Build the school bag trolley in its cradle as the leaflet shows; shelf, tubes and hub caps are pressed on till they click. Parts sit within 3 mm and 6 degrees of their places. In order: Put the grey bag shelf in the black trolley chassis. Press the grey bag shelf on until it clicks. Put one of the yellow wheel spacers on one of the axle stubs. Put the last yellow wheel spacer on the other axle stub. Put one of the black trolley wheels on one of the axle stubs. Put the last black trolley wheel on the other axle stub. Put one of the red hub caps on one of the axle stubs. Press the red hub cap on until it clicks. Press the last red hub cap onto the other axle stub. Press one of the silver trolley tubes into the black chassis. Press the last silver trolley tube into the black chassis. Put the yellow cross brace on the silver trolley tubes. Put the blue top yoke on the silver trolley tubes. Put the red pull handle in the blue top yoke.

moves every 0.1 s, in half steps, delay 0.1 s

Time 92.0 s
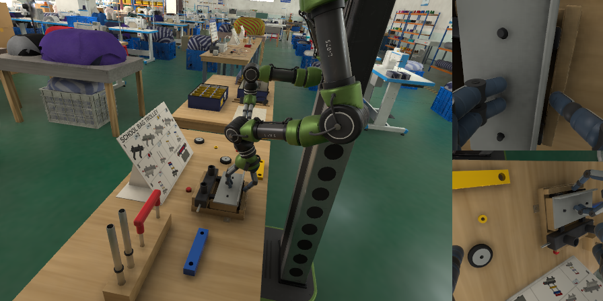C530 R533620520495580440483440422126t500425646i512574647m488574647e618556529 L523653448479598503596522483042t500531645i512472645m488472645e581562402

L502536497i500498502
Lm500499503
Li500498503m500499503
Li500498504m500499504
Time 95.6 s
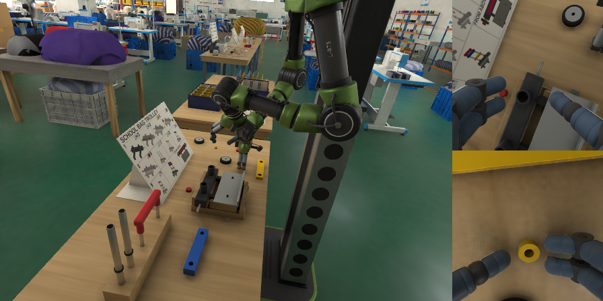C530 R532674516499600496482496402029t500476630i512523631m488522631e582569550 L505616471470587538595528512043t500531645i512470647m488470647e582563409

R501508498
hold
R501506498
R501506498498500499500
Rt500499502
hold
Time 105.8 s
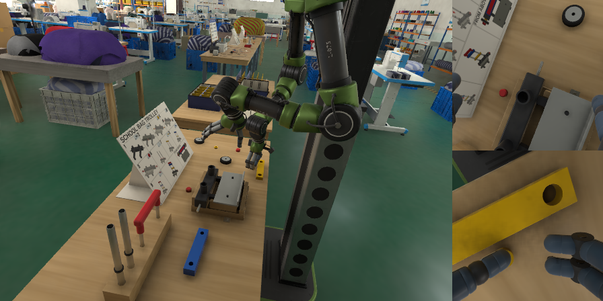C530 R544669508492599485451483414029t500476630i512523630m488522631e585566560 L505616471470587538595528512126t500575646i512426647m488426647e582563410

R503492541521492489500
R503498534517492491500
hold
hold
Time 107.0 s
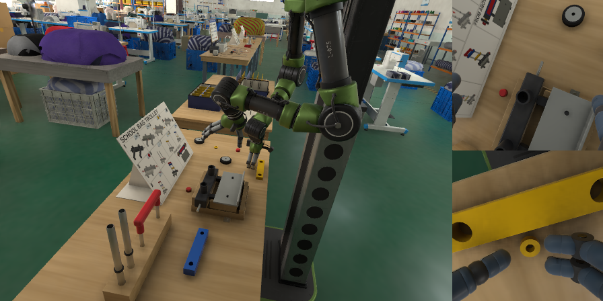C530 R546672515499600497465497406029t500476630i512523630m488522631e583567557 L505616471470587538595528512126t500575646i512426647m488426647e582563410

R500518500
hold
hold
Rt500499501
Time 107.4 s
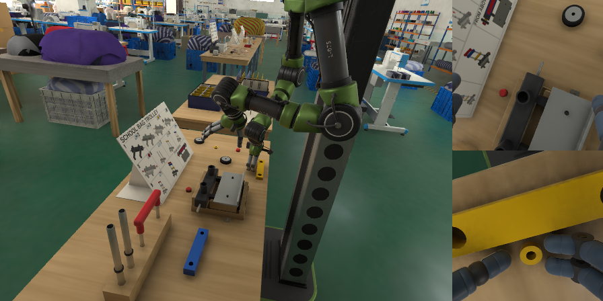C530 R546674515499600497465497406028t500477629i512523630m488522631e582568556 L505616471470587538595528512126t500575646i512426647m488426647e582563410

hold
R499506497497500501500
hold
Rt500498502
Rt500502502i500496500m500496500
Rt500503501i500495500m500495500
Rt500504501m500495500
Rt500504501i500495500m500495500
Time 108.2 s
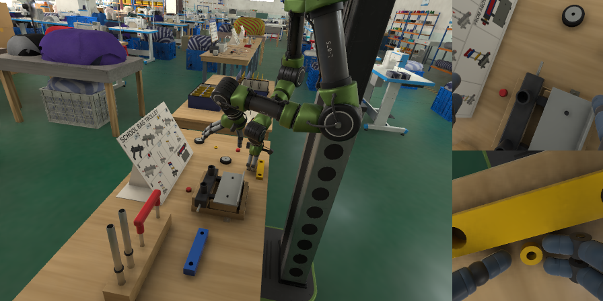C530 R546674515499600497465497406025t500478629i512520630m488520631e582568556 L505616471470587538595528512126t500575646i512426647m488426647e582563410

Rt500504501i500495500m500495500
Rt500503501i500495500m500495500
Rt500503501i500495500m500495500
Rt500503501i500495500m500495500
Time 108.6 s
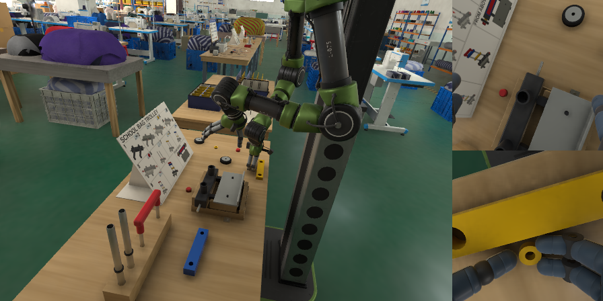C530 R546675515499600497465497406015t500483628i512515630m488514631e582568556 L505616471470587538595528512126t500575646i512426647m488426647e582563410

Ri500495500m500495500
Rt500499501i500500499m500500499
Rt500501500i500499499m500499499
hold
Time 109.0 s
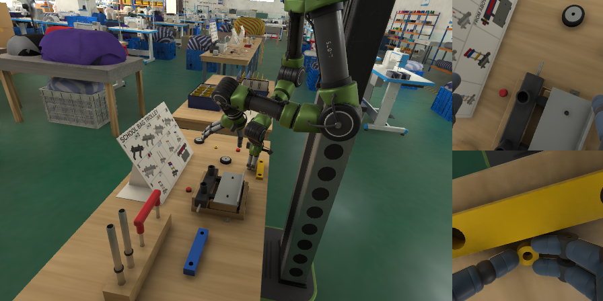C530 R546675515499600497465496406011t500484628i512512631m488511631e582568556 L505616471470587538595528512126t500575646i512426647m488426647e582563410

R500504500i500498499m500498499
R500500500
R500494500
R500488500
R500480500
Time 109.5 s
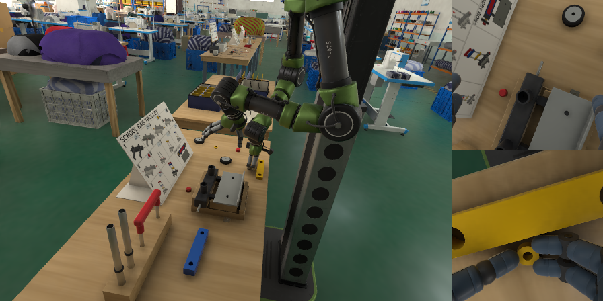C530 R546674515499600496465496406011t500484628i512512630m488511631e582568556 L505616471470587538595528512126t500575646i512426647m488426647e582563410

R500474500
R501470498
R501476498
hold
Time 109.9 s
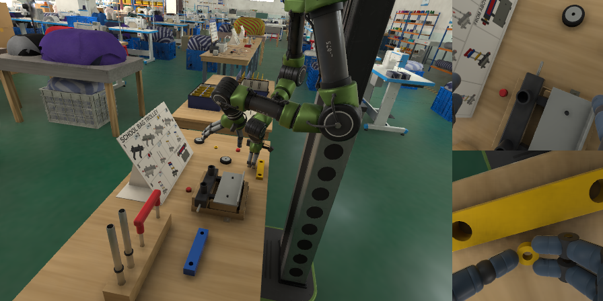C530 R546670515499600496465496406011t500484629i512512630m488511631e583567558 L505616471470587538595528512126t500575646i512426647m488426647e582563410

hold
hold
hold
R489490496489506496500
R476480493476512493500
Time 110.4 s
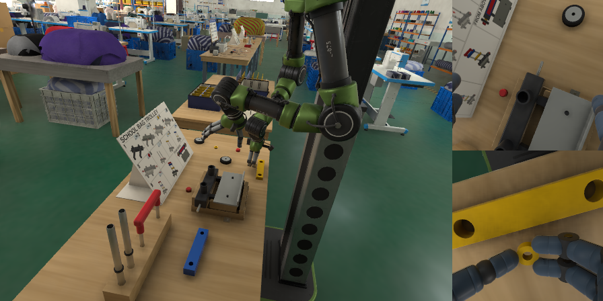C530 R546669514499600496465496406011t500484629i512512630m488511631e584567559 L505616471470587538595528512126t500575646i512426647m488426647e582563410

R465470488467518489500
R462466486462520489500
R458466484459520490500t500503499
R460466485459522490500
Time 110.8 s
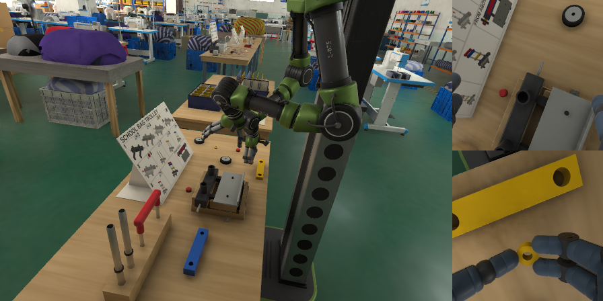C530 R541665512504598479456483412011t500484629i512512630m488511631e590566555 L505616471470587538595528512126t500575646i512426647m488426647e582563410

R459468487459522490500
R459466487461522491500
R459468487461520491500
R460468485459520490500
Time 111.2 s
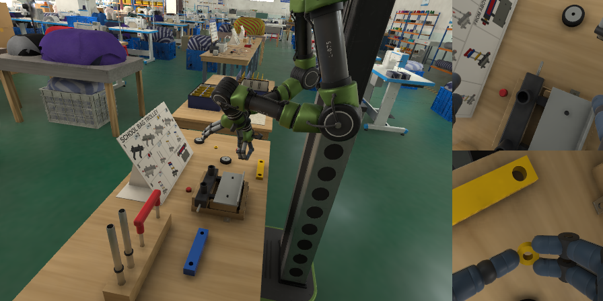C530 R534660510505590458445467423011t500484629i512512631m488512631e595566547 L505616471470587538595528512126t500575646i512426647m488426647e582563410

R460468485461520488500
R460468485461522488500
R460468485461522488500
R460468485459522490500
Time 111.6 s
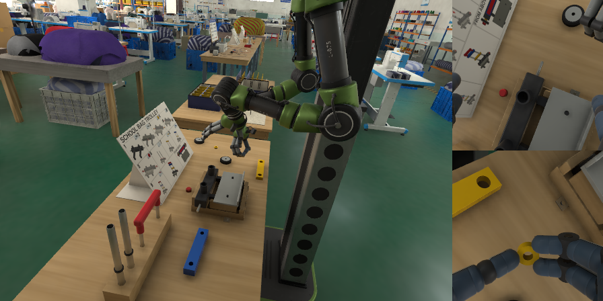C530 R528654507505579439435456438011t500484629i512512631m488512631e593568539 L505616471470587538595528512126t500575646i512426647m488426647e582563410

R460468485459520490500
R462470486462520489500
R473478491472514493500
R484486495
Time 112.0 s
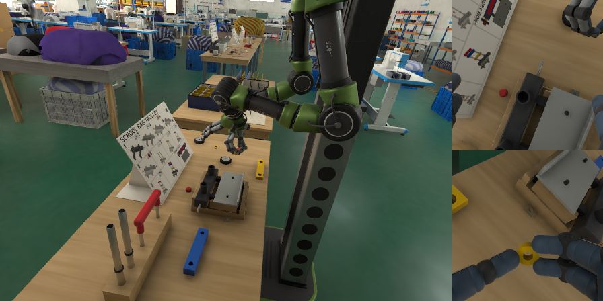C530 R522649504501564423426449456011t500484629i512512631m488512631e587569535 L505616471470587538595528512126t500575646i512426647m488426647e582563410

hold
hold
R501500498498500499500
hold
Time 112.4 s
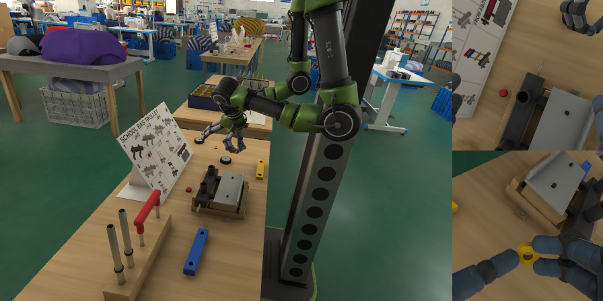C530 R521648503500560420424448461011t500484629i512512631m488512631e585570534 L505616471470587538595528512126t500575646i512426647m488426647e582563410

R500500500
R500500500
R500510500e500510500 L500510500e500510500
R502526501e500526500 L500526500e500526500
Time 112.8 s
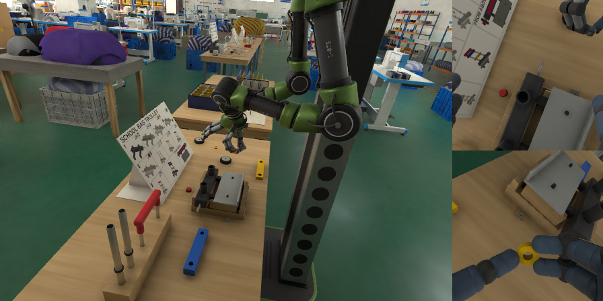C530 R521648503501560420424448461011t500484629i512512631m488512631e585570534 L505616471470587538595528512126t500575646i512426647m488426647e582563410

R502546501e500542500 L500546500e500542500
R500560500e497552501 L500560500e500552500
R500564500e497556501 L502564501e500556500
R500560500e500558500 L503560499e500556500
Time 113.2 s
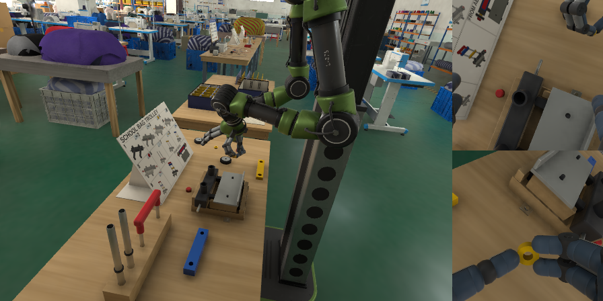C530 R521655503500560420424448461011t500484629i512512631m488512631e585575534 L505623471470587538595528512126t500575646i512426647m488426647e582568410

R502550501e504556500 L503550499e500558500
Re507542500 Le500544500
hold
R501504498 L500504500
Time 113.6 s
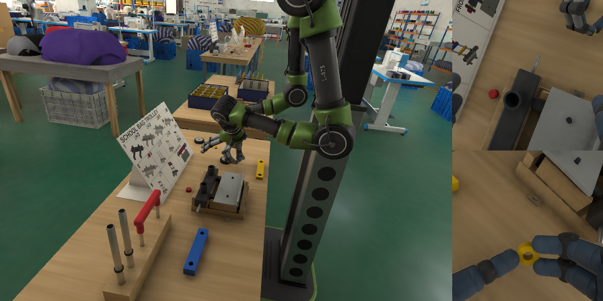C530 R521663503501560420424448461011t500484629i512512631m488512631e585584534 L505631471470588538595528512126t500575646i512426647m488426647e582577409

Rt500502498m500499500
hold
hold
hold
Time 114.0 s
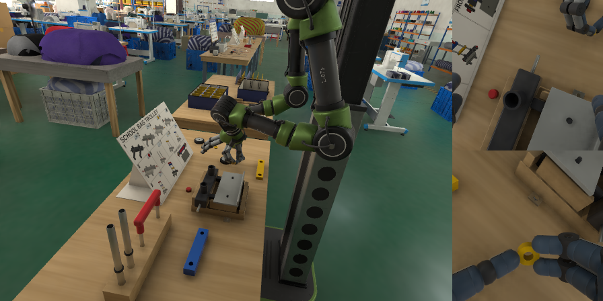C530 R521663503501560420424448461010t500485628i512512631m488512631e585585534 L505631471470587538595528512126t500575646i512426647m488426647e582578410

R482488499488504497500
R463476496477510496500
R448472494466514494500
R445476491460516493500
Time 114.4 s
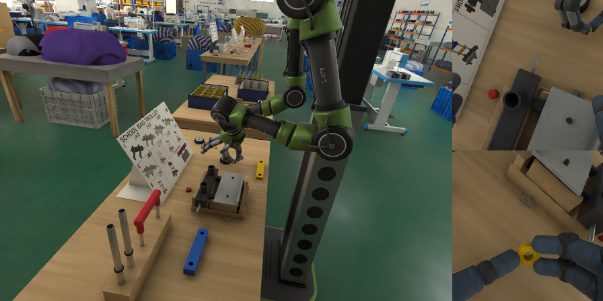C530 R518661503499554416422447467010t500485627i512512631m488512631e583585534 L505631471470587538595528512126t500575646i512426647m488426647e582578410

R445486486457516493500
R447494483457516493500
R454500480459516494500
R458506477459518494500
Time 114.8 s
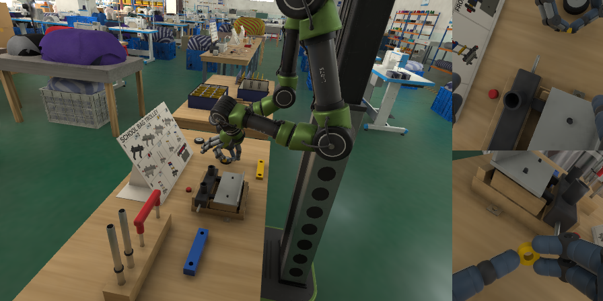C530 R509658500493534406418444486010t500485627i512512631m488512631e573586534 L505631471470587538595528512126t500575646i512426647m488426647e582578410

R465510477459518494500
R470514475459518494500
R479514476459518494500
R486512477461516495500
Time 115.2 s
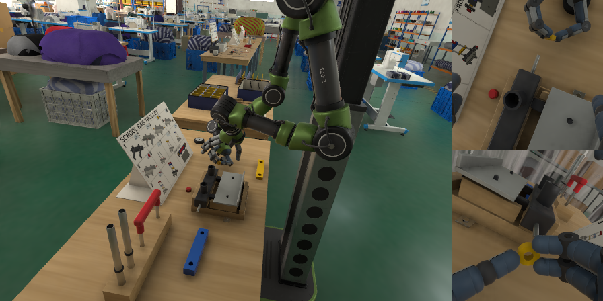C530 R503659496485513402416446506010t500485627i512512631m488512631e561586537 L505631471470587538595528512126t500575646i512426647m488426647e582578410

R491508483472512497500
hold
hold
hold
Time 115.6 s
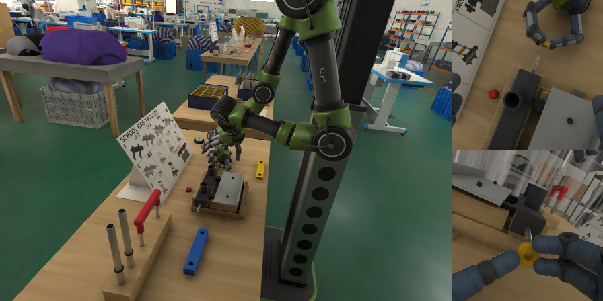C530 R501660494479498402416450519010t500485627i512512631m488512631e550585539 L505631471470588538595528512126t500575646i512426647m488426647e582578410

hold
hold
hold
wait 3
Rt500501501m500498499
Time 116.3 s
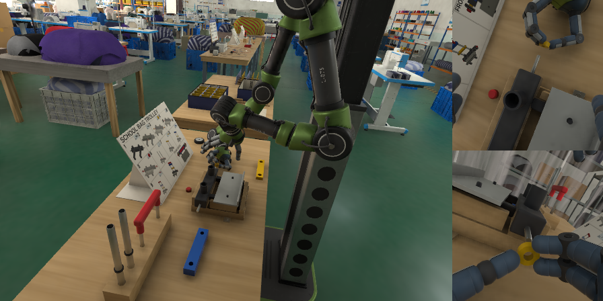C530 R501660494479498402416450519010t500485627i512512631m488512631e550585540 L505631471470588538595528512126t500575646i512426647m488426647e582578410

hold
hold
R500498488
R496496479
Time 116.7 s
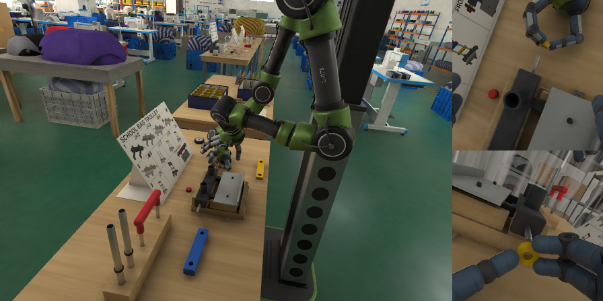C530 R501660494479498402416450519011t500484629i512512631m488512631e550585540 L505631471470588538595528512126t500575646i512426647m488426647e582578410

R496496475t500503499i500498500m500498499
R495496476
R497498482
R498500485
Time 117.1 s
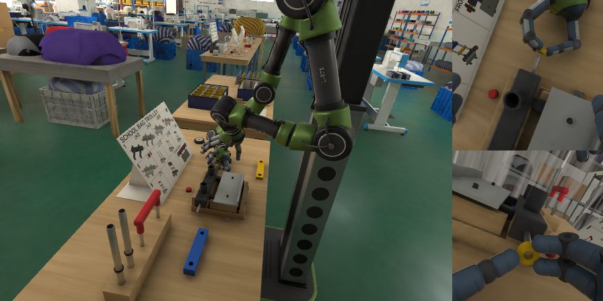C530 R500660490479498402416450519010t500485629i512512631m488512631e550585539 L505631471470588538595528512126t500575646i512426647m488426647e582578410

R499500486
R499500486
hold
hold
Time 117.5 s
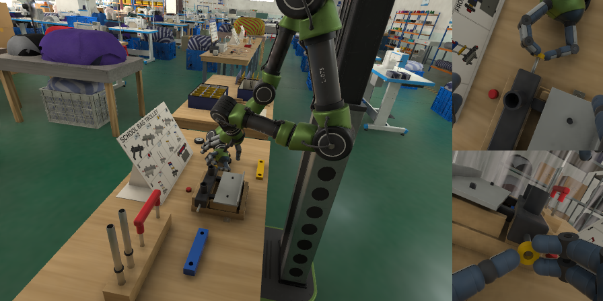C530 R500660488479498402416450519010t500485629i512512631m488512631e550585538 L505631471470588538595528512126t500575646i512426647m488426647e582578410

hold
hold
R499498490
R496498479
R495498469
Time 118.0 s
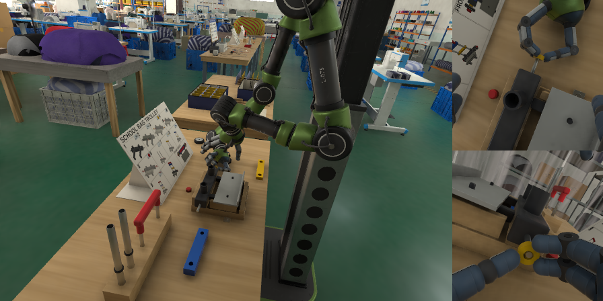C530 R500660487479498402416450519010t500485629i512512631m488512631e550585538 L505631471470588538595528512126t500575646i512426647m488426647e582578410

R494498466
R496500467
R496500475
R499500483
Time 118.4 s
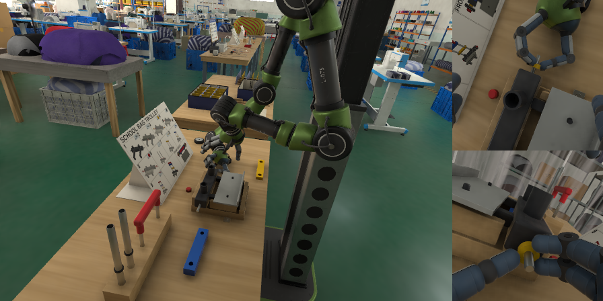C530 R499660482479498402416450519010t500485629i512512631m488512631e550585537 L505631471470588538595528512126t500575646i512426647m488426647e582578410

hold
hold
hold
hold
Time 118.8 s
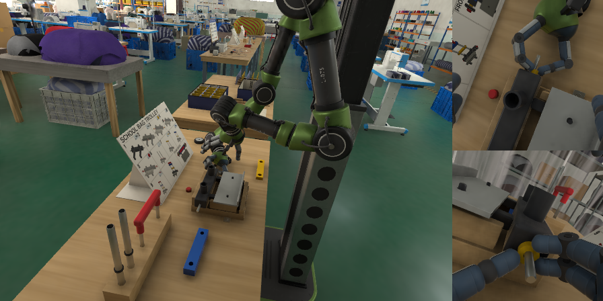C530 R499660480479498402416450519010t500485629i512512631m488512631e549585536 L505631471470588538595528512126t500575646i512426647m488426647e582578410

R502498501t500501499i500499499m500499500 Lt500491500i500508500m500509500
R501498503t500501500i500499500m500499500 Lt500488500i500512500m500512500
Rt500498500i500502500m500502500 Li500512500m500512500
R503500507t500497500i500503500m500503500 Lt500490499i500511499m500511499
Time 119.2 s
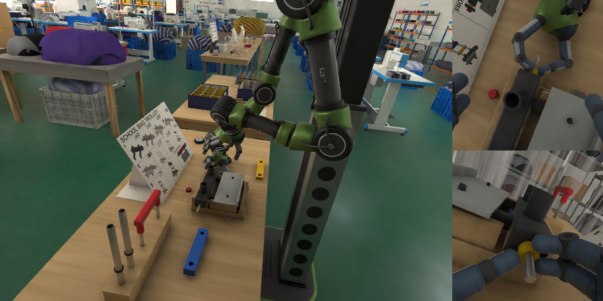C530 R498660480479498402416450519011t500484629i512513632m488512631e549585536 L505631471470587538595528512113t500566646i512436647m488436647e582578410

R505500519t500496500i500505500m500505500 Lt500490500i500511500m500511500
R509500536t500492500i500510500m500510500 L501502505t500489500i500511500m500511500
R514500559t500494500i500509499m500509499 L495510532506500501500t500489500i500512500m500512500
R516498579502500501500i500506499 L489522566511498504500t500489500i500512497m500512497
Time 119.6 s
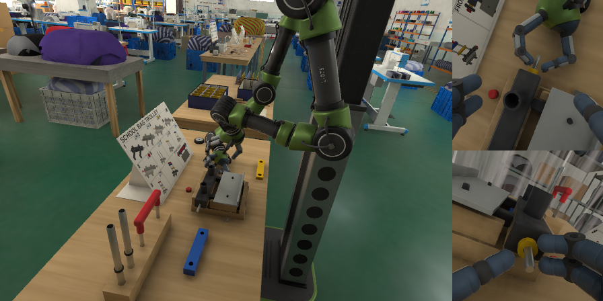C530 R499660484479498402416450519023t500479629i512519632m488518631e550585537 L505631472470587538595528512089t500554646i512448647m488448647e582578410

R506488595512496507500 L484532597518498506500t500489495i500512492m500512492
R491476604523492516500 L483540618519496507500t500489491i500513487m500513487
R481468610533490522500 L486542629522496506500t500487485i500512487m500512487
R475464613541490525500 L489542631522496506500t500488487i500510491m500511491
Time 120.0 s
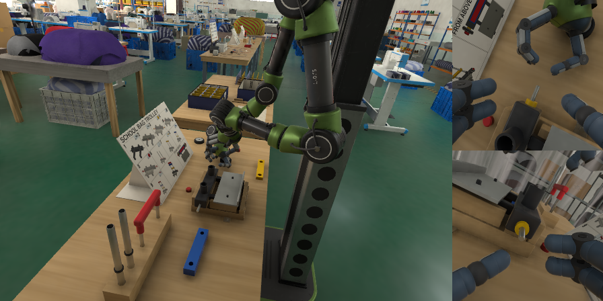C530 R499658498481504402418445514030t500476629i512523631m488523630e554585539 L502636486466583544594529516058t500540640i512465637m488465637e575580408

R471464615543490526500 L493540633522496506500t500489492i500510496m500510496
R468464616544490524500 L496540635522496506500t500490497m500508499
R467468618544492524500 L501542635522496506500t500493497i500504498m500504498
R463470620547492523500 L504542635523494504500t500497499i500503499m500502499
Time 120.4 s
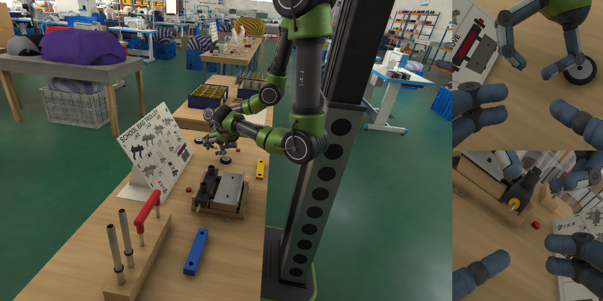C530 R495653516484523404426433496030t500476629i512523631m488523630e559586539 L500643508463577552593530522034t500527630i512475631m488476631e564584410

R462470622548494521500 L505544633523494504500t500495497i500505498m500504498
R459472624550496518500 L506546634525494505500t500490495i500508497m500508497
R453472626549496515500 L507548632524492507500t500498500i500501500m500501500
R449474625551498512500 L508552631524492507500t500502503i500498502m500498502
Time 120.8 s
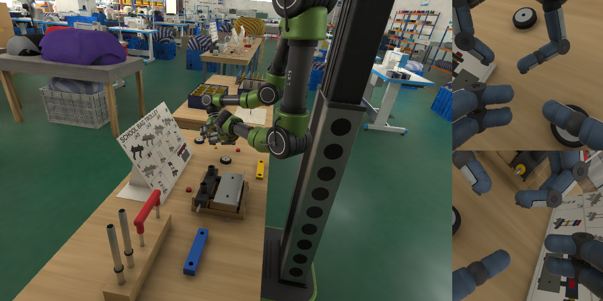C530 R489650536483545412434429476030t500476629i512523631m488523630e559586540 L500650529459569560591530529021t500519626i512481628m488481628e554586418

R440476625551498507500 L509556626522492506500t500505504i500496502m500496502
R434476623552500503500 L506558620522492506500
R425478618551500496500 L504556603520492505500
R419478608548500489500 L500552582518492506500
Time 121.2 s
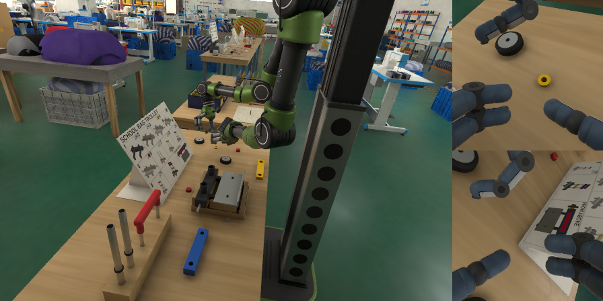C530 R479647556482566427437435457030t500476629i512523631m488523630e553585544 L501658549453560565588529536028t500523630i512478630m488478630e546586432

R421480590543500486500 L500536551511494504500
R429482569535500484500 L501520526
R449486542523500488500
R473490521514502492500
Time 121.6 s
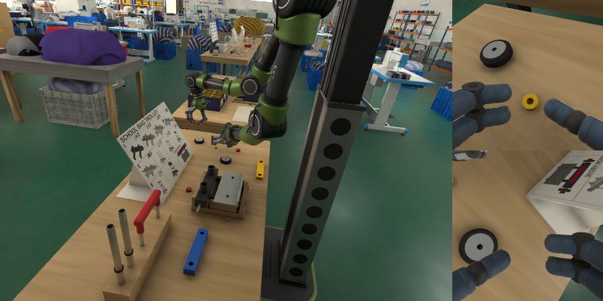C530 R467645570488582444433451444030t500476629i512523631m488523630e539581550 L501664558450555567586529541028t500523630i512478630m488478630e541585443

hold
hold
R501498498
hold
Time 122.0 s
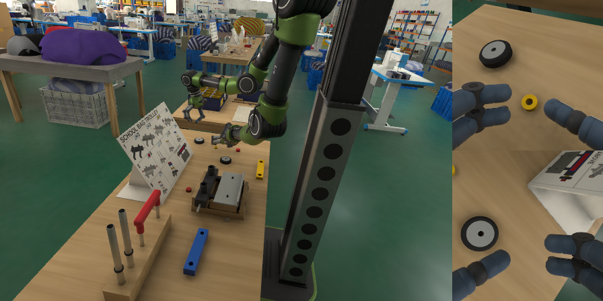C530 R465644572489584447431455443030t500476629i512523631m488523630e535579552 L501664558450554567586529541028t500523630i512478630m488478630e541585444

hold
hold
L502498497
R502498497
hold
L502498497
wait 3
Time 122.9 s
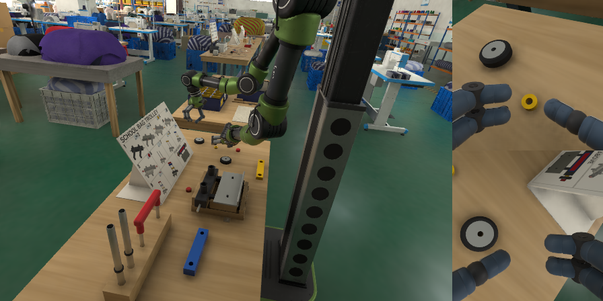C530 R465644572489584447431455443030t500476629i512523631m488523630e535579552 L501664558450555567587529541028t500523630i512478630m488478630e541585444

L492514509
L484528519
L478536524
L479536523
L484532519
